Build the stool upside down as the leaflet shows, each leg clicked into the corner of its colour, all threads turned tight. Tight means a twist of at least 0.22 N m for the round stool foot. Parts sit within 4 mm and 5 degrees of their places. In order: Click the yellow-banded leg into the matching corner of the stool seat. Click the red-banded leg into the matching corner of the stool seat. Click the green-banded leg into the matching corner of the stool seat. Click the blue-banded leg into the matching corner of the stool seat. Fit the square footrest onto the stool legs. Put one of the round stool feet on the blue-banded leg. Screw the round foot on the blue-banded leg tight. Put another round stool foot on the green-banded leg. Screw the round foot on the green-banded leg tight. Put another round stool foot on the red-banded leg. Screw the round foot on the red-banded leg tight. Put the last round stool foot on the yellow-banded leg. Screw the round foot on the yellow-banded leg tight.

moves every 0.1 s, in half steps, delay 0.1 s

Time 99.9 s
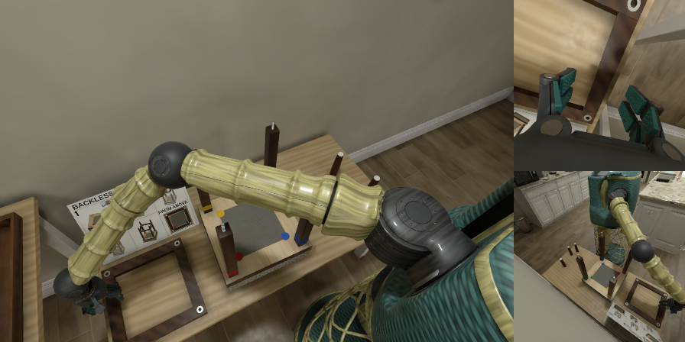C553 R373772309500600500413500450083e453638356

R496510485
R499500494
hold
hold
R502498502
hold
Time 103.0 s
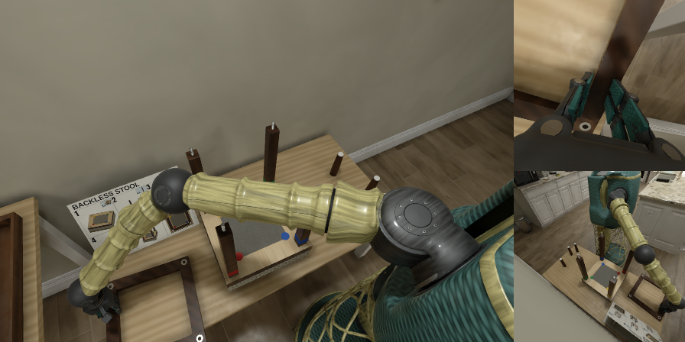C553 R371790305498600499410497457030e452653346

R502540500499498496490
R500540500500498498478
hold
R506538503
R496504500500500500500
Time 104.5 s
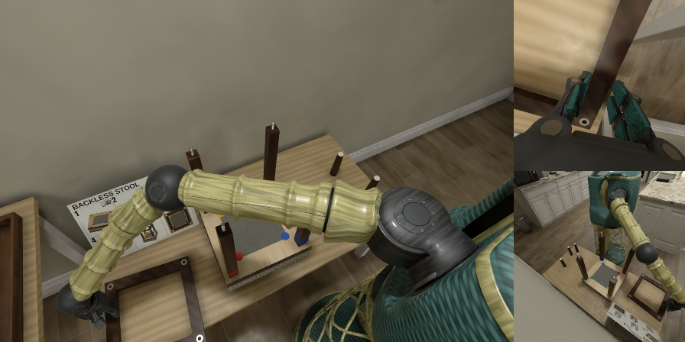C553 R372782300500600500408500460048e451646346

R512470465500508500500
R510474471500506500500
R506486483500504500500
R503496492
hold
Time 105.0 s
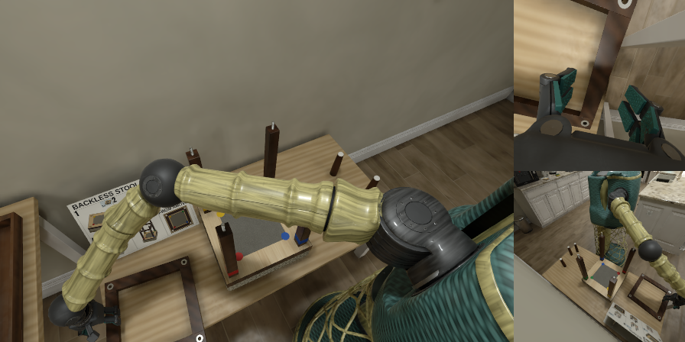C553 R374775292500600500406500466082e450641345

hold
hold
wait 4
R500518498
R500540498
R500558500
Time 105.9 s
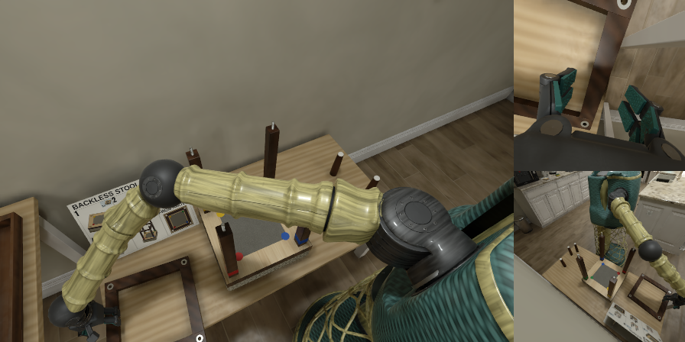C553 R374777291500600500406500466082e450642344

R500558500
R502550500
R500540500
R500532500
R500526500
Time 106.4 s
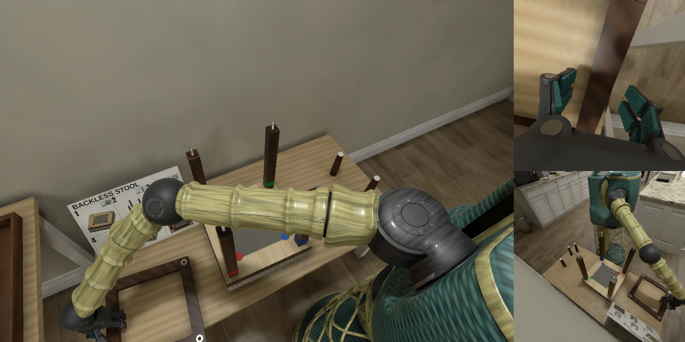C553 R374791291501600500406501466082e450652338

R502514498
R502504500
hold
R500498500500500500460
R500498498500500500460
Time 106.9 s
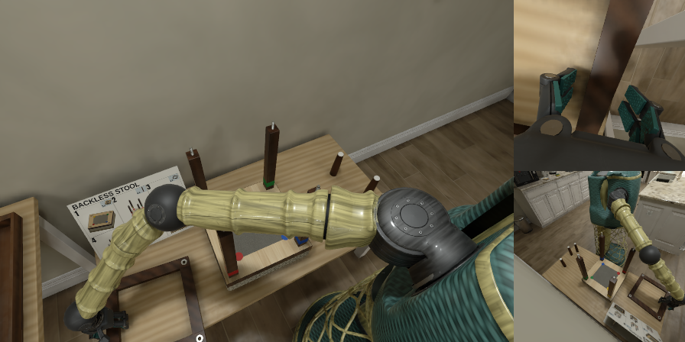C553 R374795291500600500406500466082e450655337

R500500498500500500460
R500498500500500500460
R500498500500500500460
R500498500500500500490
R500498500500500500490
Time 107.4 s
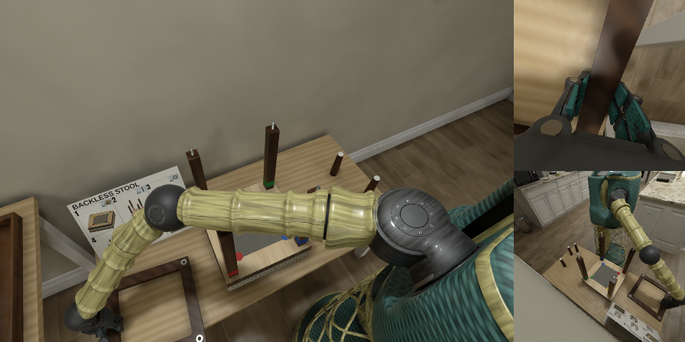C553 R374795291501600500406501466042e450655337

R500498500500500500490
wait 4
R502476500497500508500
R506454503494500517500
R510434503491500523500
R512426503491500525500e505416557
R514424504491500525500
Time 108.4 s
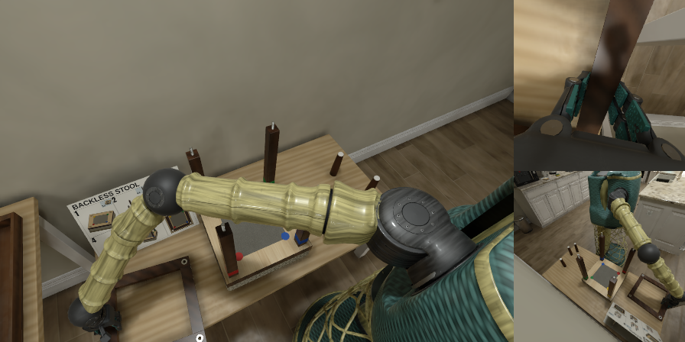C553 R375787292490599497406489467042e450645345

R514424504491500523500
R516424504489500525500
R517418506489500527500e529446574
R521422507489500527500
R523428509489500525500
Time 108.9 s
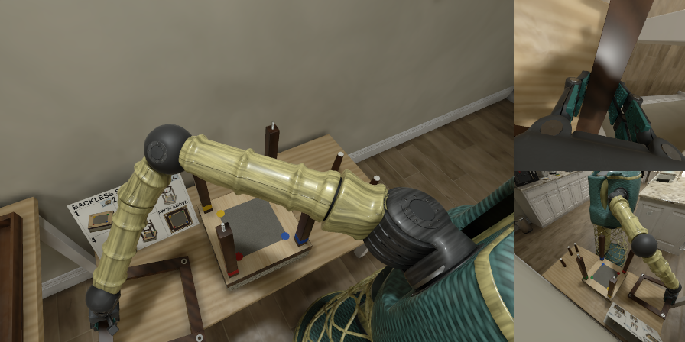C553 R379767293465593488413463469042e455625361

R525430509489500527500
R527424509488500531500
R531422510488500533500
R535426512486500535500
R537432513486498535500
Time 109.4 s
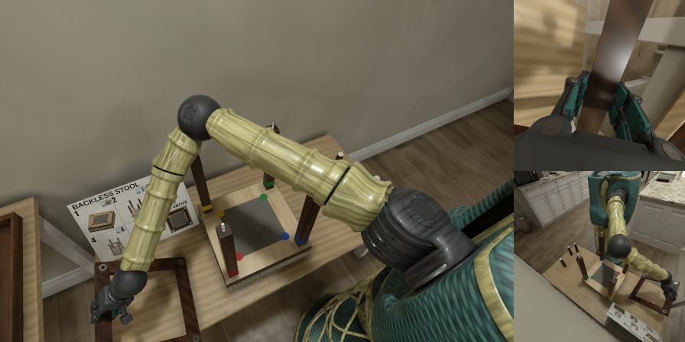C553 R386747296440577479427436474042e470628388

R537434513485498536500
R541436513486500533500
R537428513488500531500
R528418516491498521500
R518404520497496510500
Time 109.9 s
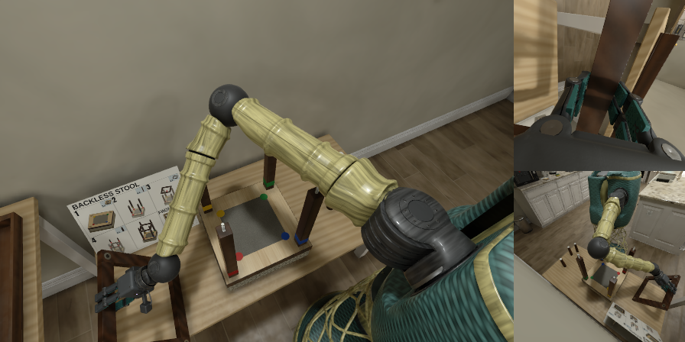C553 R396729300419551471451414483042e487634407

R514400534500496500500
R514402548500494500500
R515406558498494502500e599516565
R515408562498494502500e596514554
R515410562500494500500e589508545
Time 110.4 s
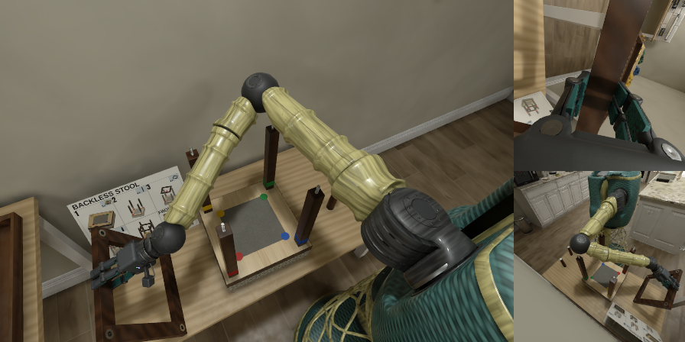C553 R400704310419548466456412482042e509636424

R517406559500494502500
R520404553500496502500
R522400547500496502500
R525398539
R528396534
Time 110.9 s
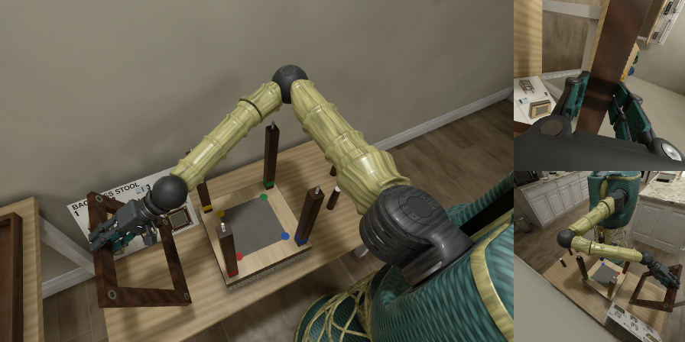C553 R404680327421548462456412480042e532637434

R533394526
R536392519
R529416508
R516458498500498502500e520494504
Re508494501
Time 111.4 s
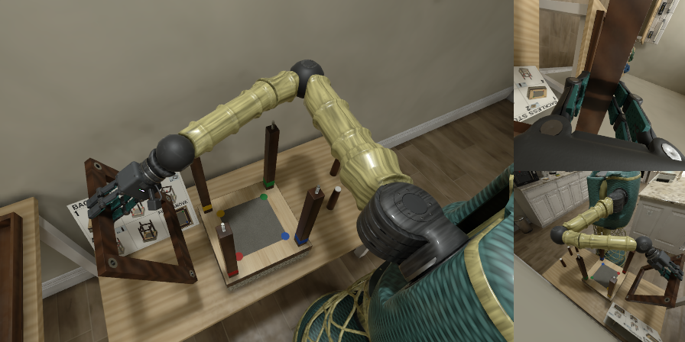C553 R412655336421548462456412480042e545635438

R501498492
hold
R510476501
R525438507500502498500
R537406511500504498500
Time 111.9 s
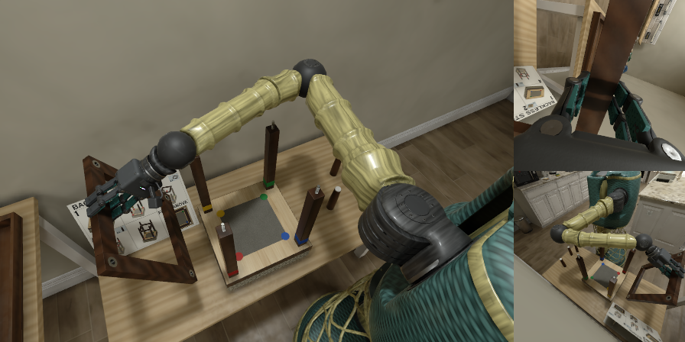C553 R413652335421547462458412480042e546635438

R541394507500504500500
R540394503e516500504
R538396503500502502500e512496503
R540396503500504502500
R542394503500504502500
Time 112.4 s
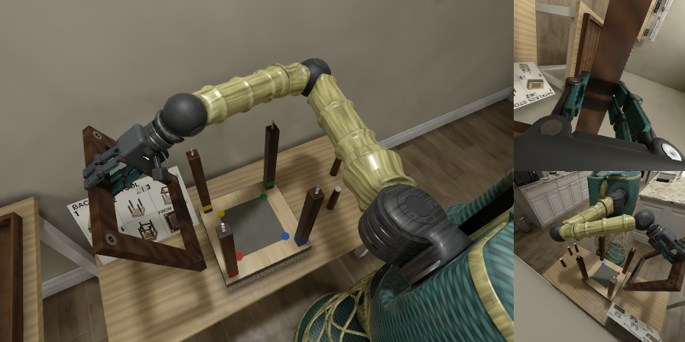C553 R422628337420548464456413481042e548635439

R542394505500504502500
R539396507
R539396507500504502500
R541396509e474490495
R547402514498504502500
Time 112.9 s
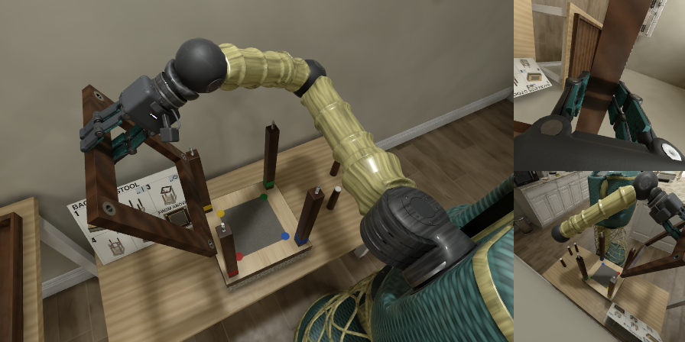C553 R434598339419548467455412482042e542635438

R556406521
R567418530500502502500
R576436538e510506503
R585456543e533512508
R593476550e557528515
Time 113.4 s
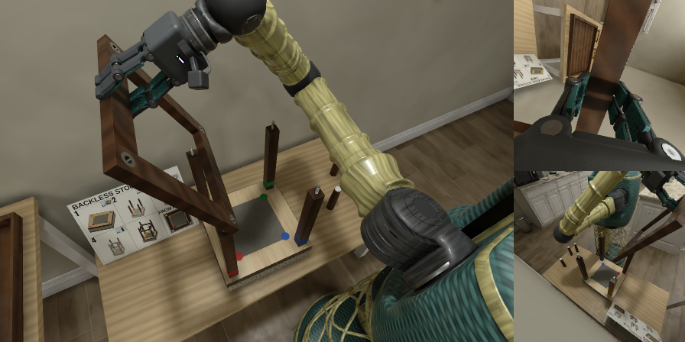C553 R450576346418548469455412483042e539634437

R594496554500498500500e578542518
R592516554500496500500e593556515
R586530555e599564510
R584540557500498498500e600568502
R584544557500496496500e597574496
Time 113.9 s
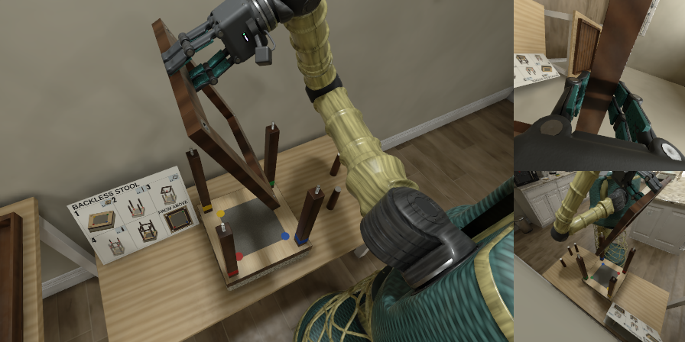C553 R473577360418546467457411483042e561646440

R582544556500496496500e592574489
R582546556e585576482
R580544554500498498500e579582477
R576540552500496498500
R569536545e524574473
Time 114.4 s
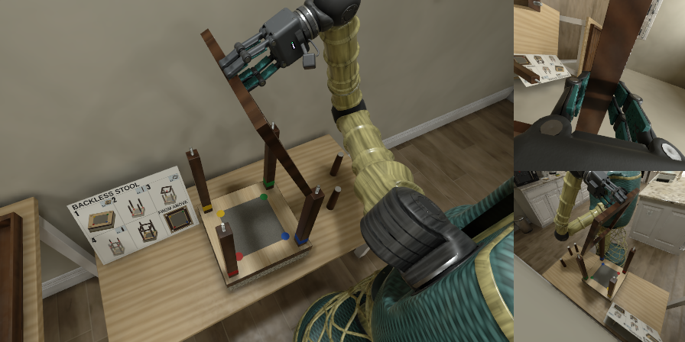C553 R495590376419546465458411481042e585668436

R554528537500498496500e495566477
R535520524e498544484
R522510515
R512502503
hold
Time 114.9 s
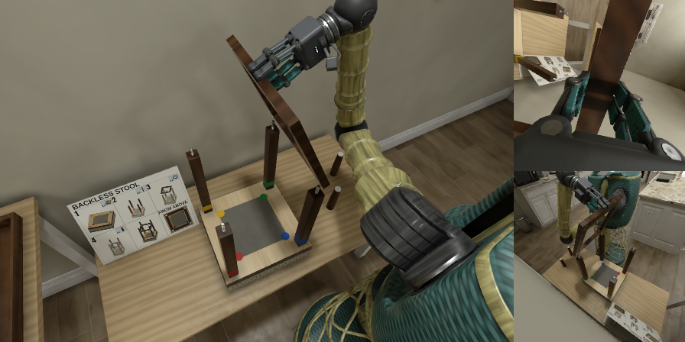C553 R508597386420547463457412481042e589683430

hold
hold
R491510489505498491500
R479526477508498483500
R465536472508500481500
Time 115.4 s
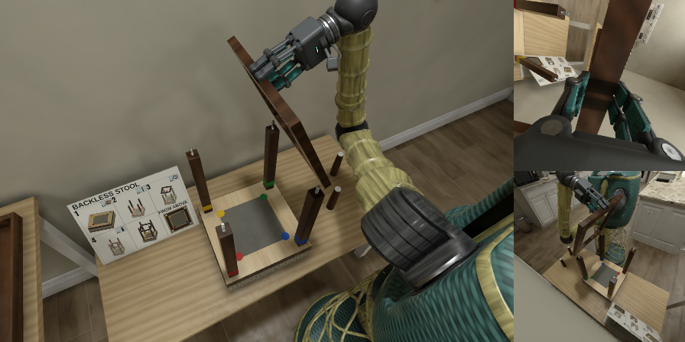C553 R507598385421549463456413479042e589682430

R457540475508500481500
R453542476511498477500
R447540475513498473500e489444525
R443542471514500469500e482432528
R443546471514500467500e471428527
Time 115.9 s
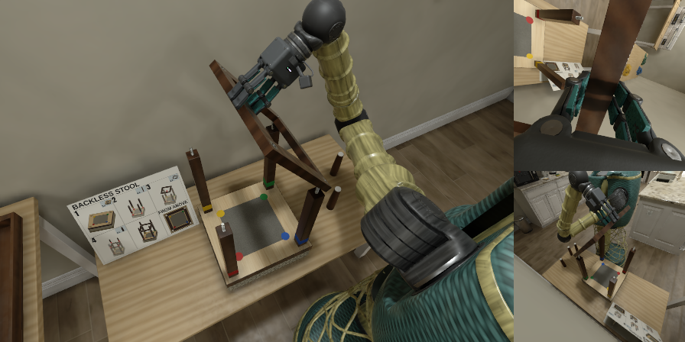C553 R495610378432566468440425472042e587673434

R443554471516500468500e463432526
R447558473516500468500e455432521
R451560476516500466500e451436518
R455562476516500466500e450438514
R460564479516500468500e450444512
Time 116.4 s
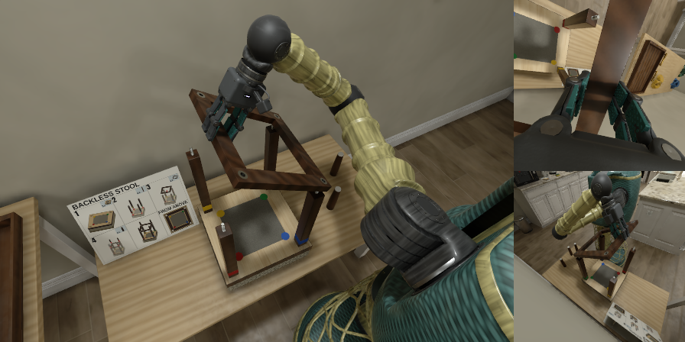C553 R480626371454586477422449464042e578656439

R466562482514500467500e450446510
R472558484514500469500
R477552487513500473500
R483540490511500479500e471458505
R489528493508500483500e483446504
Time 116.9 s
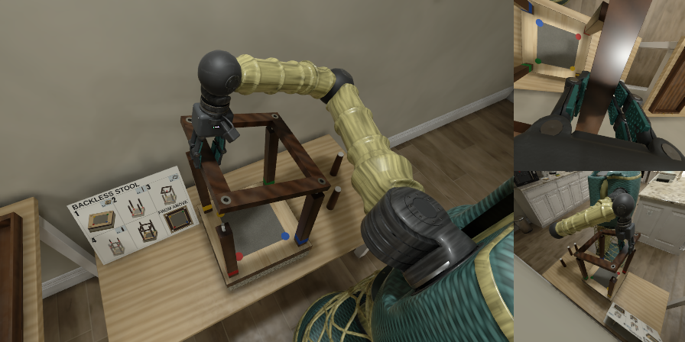C553 R470645367479597488412476460042e566644441

R495512493e492460503
hold
R500492498502500496500
hold
hold
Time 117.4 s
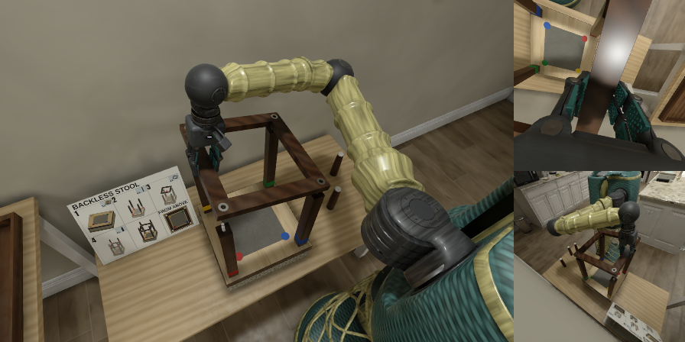C553 R469650366485598491410483459042e565637441

R499516496507500489500
R495538493510498483500
R493546493510498481500
R495542495508500483500
R497538496506500485500
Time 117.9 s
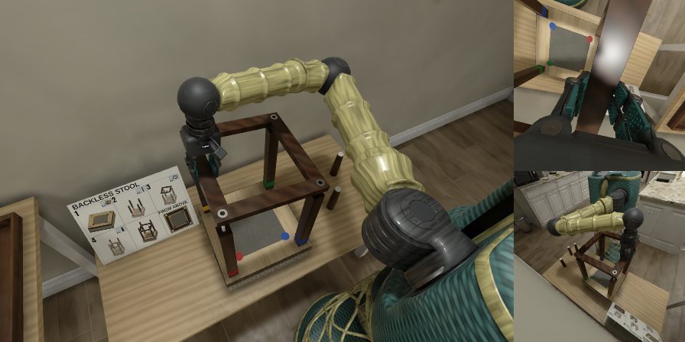C553 R468657365493600496410492458042e561634441

R499538496506498485500
R499542496508498485500
R500542496508500485500
R500532496e486484500
R502522496
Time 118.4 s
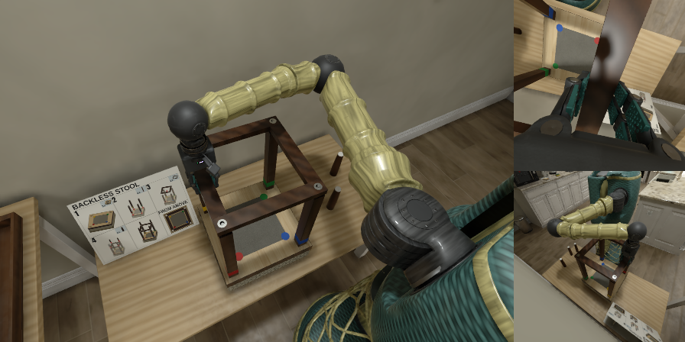C553 R467670365502600500409502458042e557632441

R502508496
hold
hold
R502500496502500498530
hold
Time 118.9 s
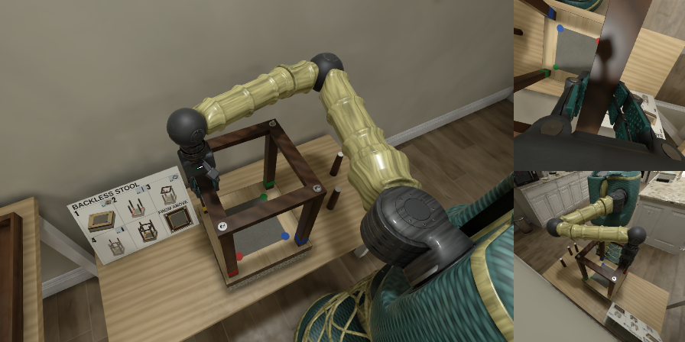C553 R467674365504600500409504458042e557631441

hold
hold
R502496500
R500482502
R498466504
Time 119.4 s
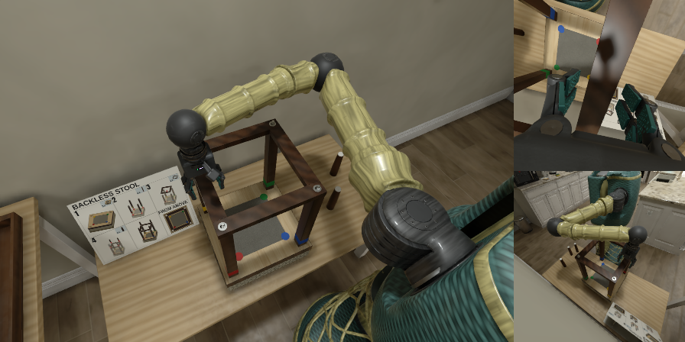C553 R467673365505600501409505458072e556631441

R497456506
R500450504498500502500
R502456500
R502468496
R502482496
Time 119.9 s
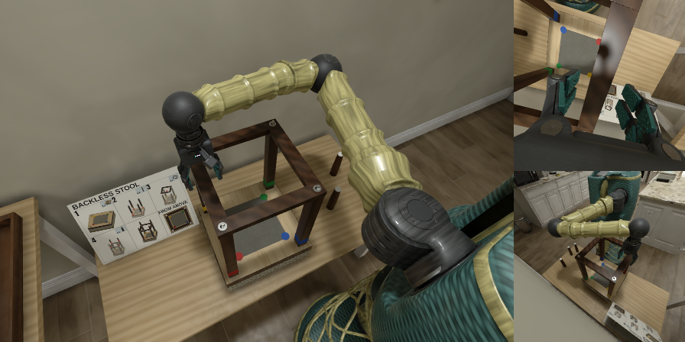C553 R467662366504600500409503458072e555632440

hold
hold
hold
hold
hold
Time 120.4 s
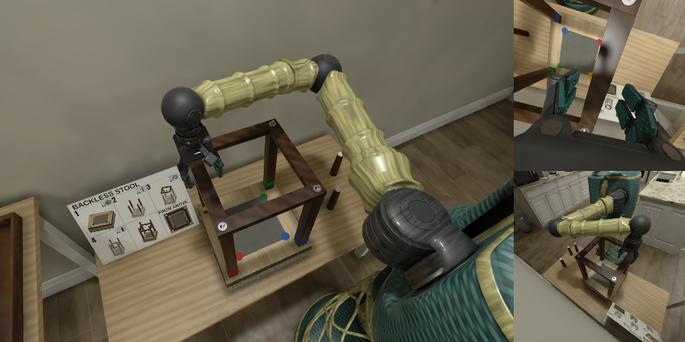C553 R467660366504600500409504458072e554632440

R500494498e500492500
R502484498e500480500
R502470498e498474498
R502456498e498468500
R500446498e496458500
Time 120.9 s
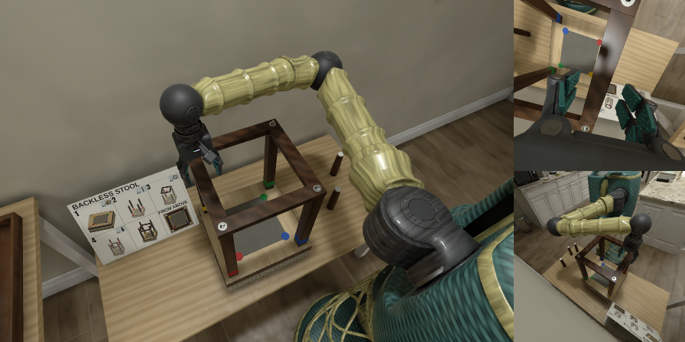C553 R467658366504600500409504458072e554629440

R500458498e498464500
R500464498e498464500
R500466498e500464500
R502466498e500464498
R502460498e500460500
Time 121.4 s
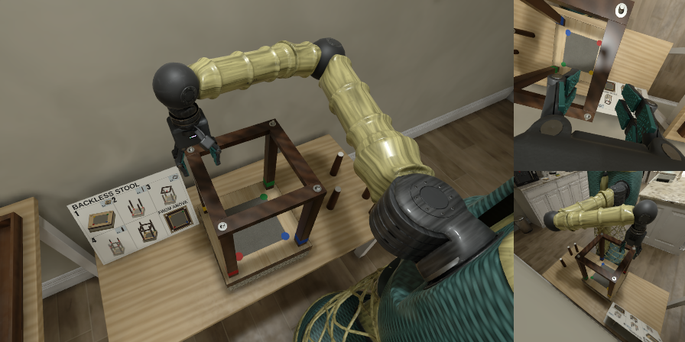C553 R467646366504600500409504458072e554619440

R502462498e502462500
R500466500e500466500
R500468500e498468498
R500468498e500462500
R500474498e504460500
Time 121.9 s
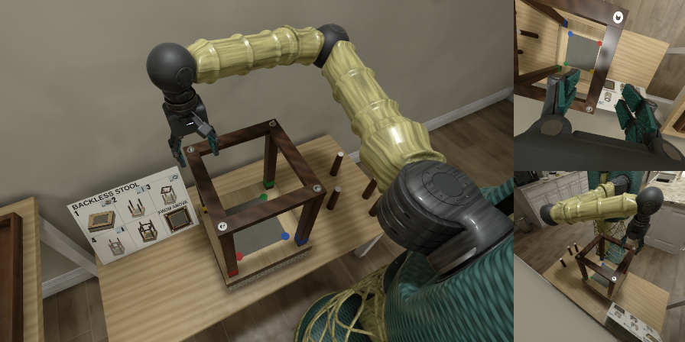C553 R467636366504600500409504458072e554609440

R502486498e504478500
hold
hold
hold
hold
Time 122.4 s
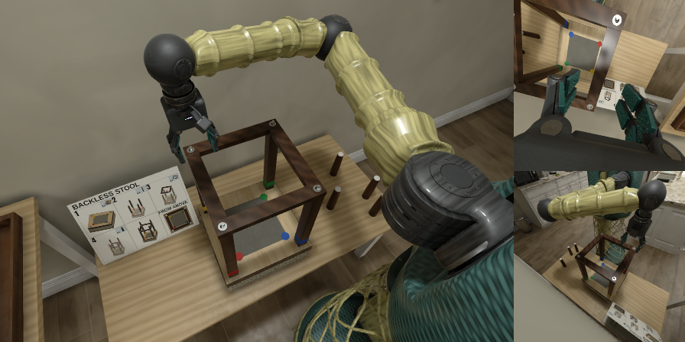C553 R467633366504600500409504458072e554604440

hold
B495500493
B487500481
B479501468
R509496505 B471501456
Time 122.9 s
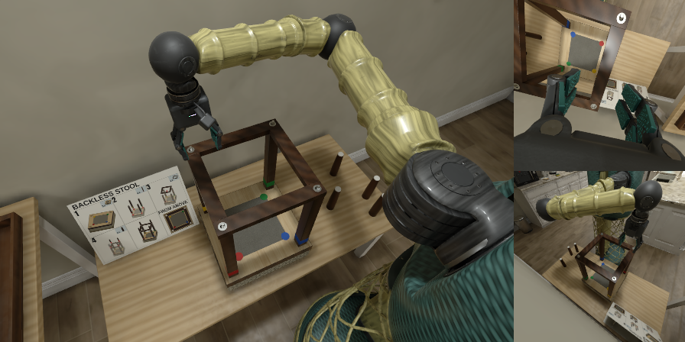C553 R470633370504600501408504460072e561604443

R508496503 B464502447
R504498499 B457502437
R508496499 B453503432
B450503426
R507494493 B449504424
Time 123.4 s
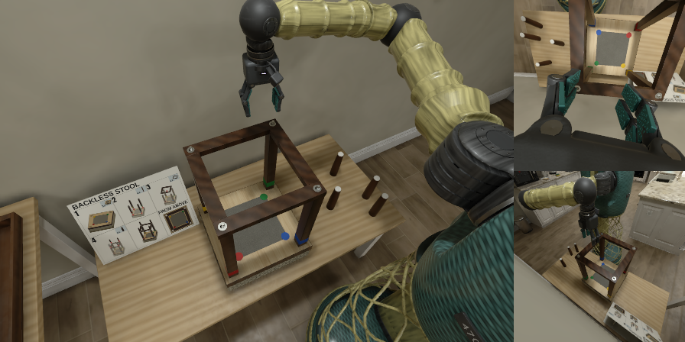C553 R513633410504600499402504481072e617604460

B450504425
B452503430
B455503436
B461502443
B467502452
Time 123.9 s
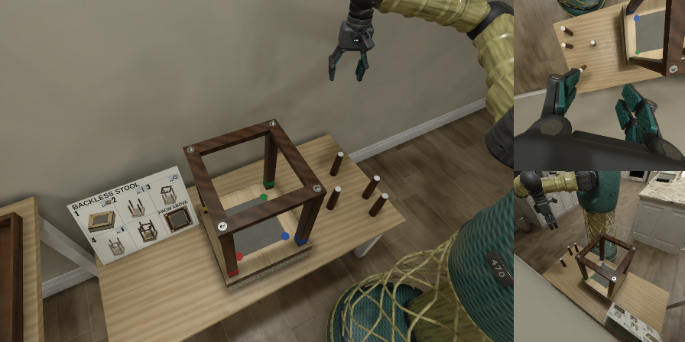C553 R573634444503600497400503506072e690604465

R491490473 B475501464
R487492474 B484501477
B493501490
R482494482
hold
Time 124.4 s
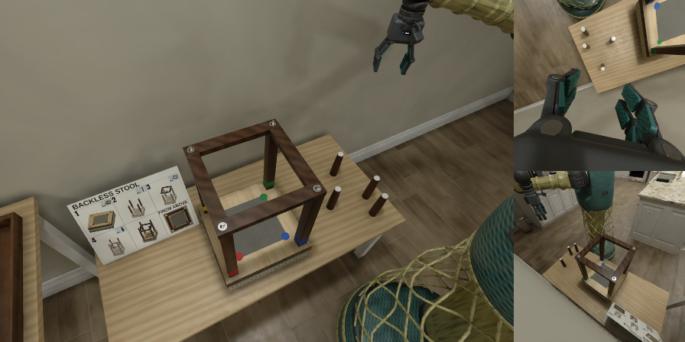C553 R610633453502600498402503520072e720604462

hold
hold
hold
R493506509
hold
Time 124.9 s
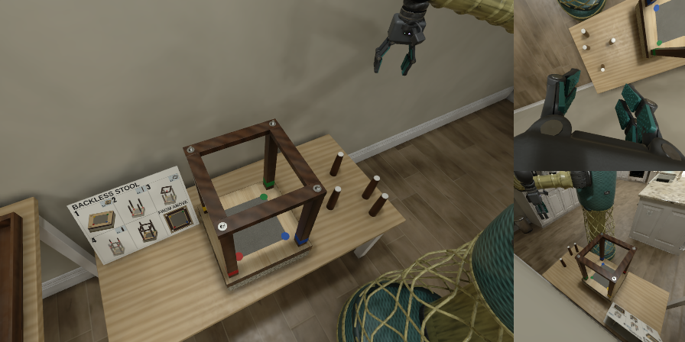C553 R609632450503600499402503520072e721604461

hold
hold
R508528515496492498500
R511546509493484495500
R512560497491476493500
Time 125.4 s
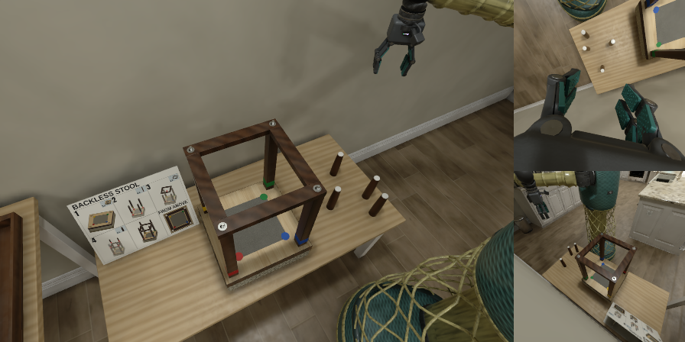C553 R609633449504600498402505517072e723604460

R515562478491470491500
R515562464491466489500
R515562460491466489500
R513564457491466489500e494488503
R515564460489466489500
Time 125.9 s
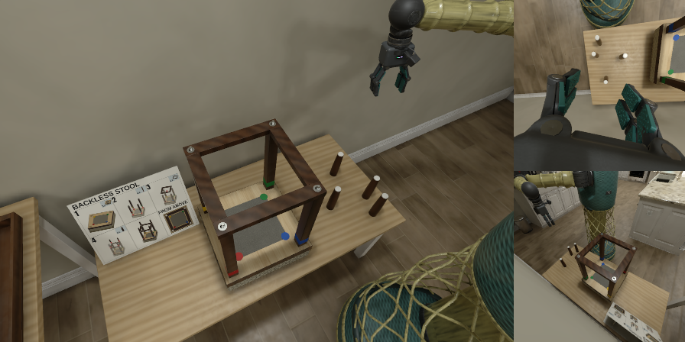C553 R613651446515598491402514489072e724604460

R515566464489466489500
R514566467489466489500
R514568471489466489500
R515570474489468489500
R515572478489468489500
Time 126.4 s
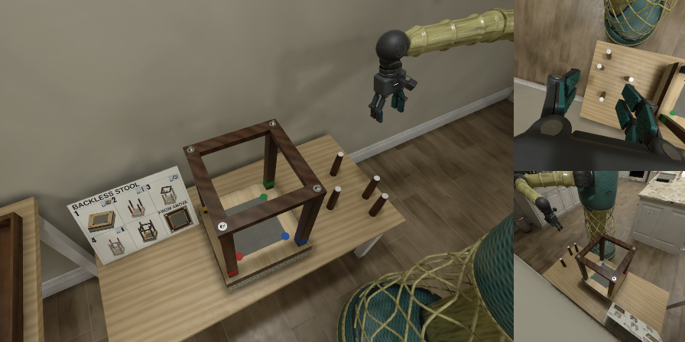C553 R618669437529595488413521456072e719602463

R517572480489466489500
R516572482489466489500
R516572482489466489500e458494517
R516572482487466488500e451496518
R515570476487466488503e445502519
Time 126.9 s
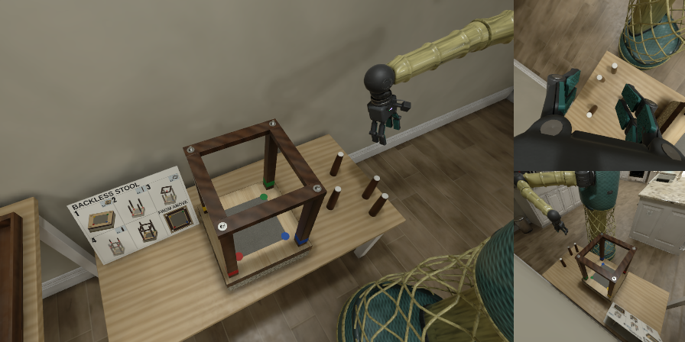C553 R622688431543590490433524430072e708601467

R514564471489468491500e443502517
R514564469491468491500
R514566469491466489500
R514566469489466489500
R514566471489466491500
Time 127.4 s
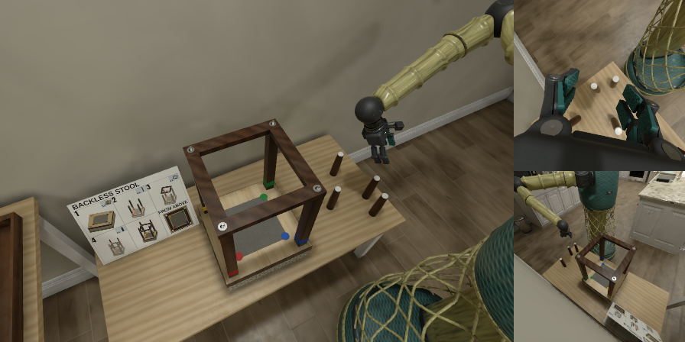C553 R627707424555584496462521410075e691603471

R515568474489466491500
R515568476489466489500
R515570476489466489500
R515568476489468491500
R513566473489468491500
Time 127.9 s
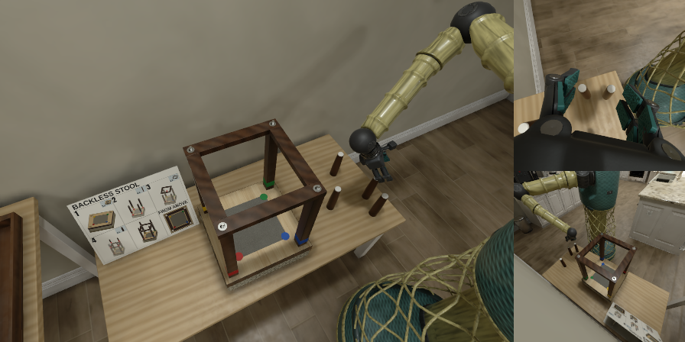C553 R630724418563578506491515401075e669610474

R516564472489466491500
R514564471489466491500e423548489
R511558475491470491500
R510550481493476493500
R508536485493482495500
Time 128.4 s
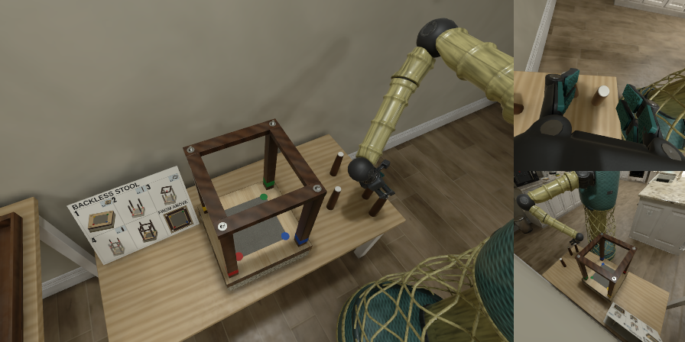C553 R635744410567572520526503403075e647621472

R507526489495488495500
R503512494498494500500
hold
R500498500500500500500
hold
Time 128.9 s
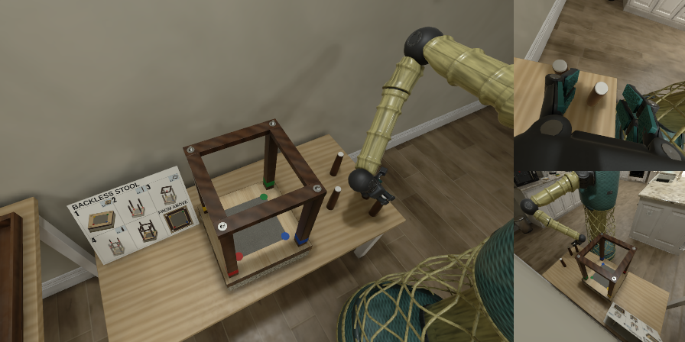C553 R636750408566571524535498406075e640626470

R500502498
R509520495
R517538494502500500500
R520548498
R520552500e485530490
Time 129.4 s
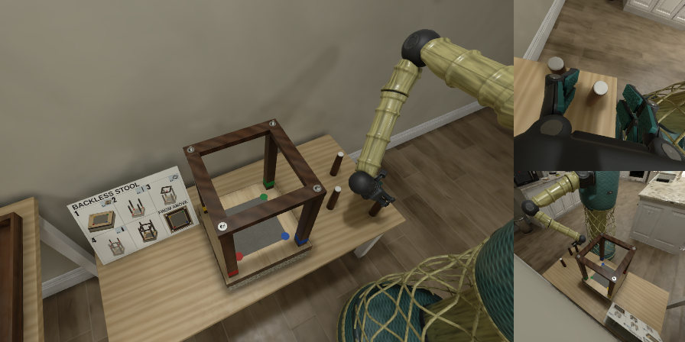C553 R638755407567570524535499406075e638628469

R522552503e489530491
R522550505e489526491
R515540506e491518493
R511530505e493516493
R506518503e498508498
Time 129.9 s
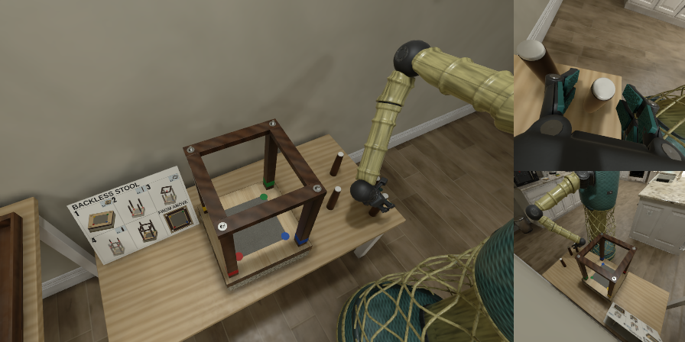C553 R644768408567570524535499406075e634635466

hold
R500498498
R500498498500500500460
R500498500500500500460
R500498500500500500460
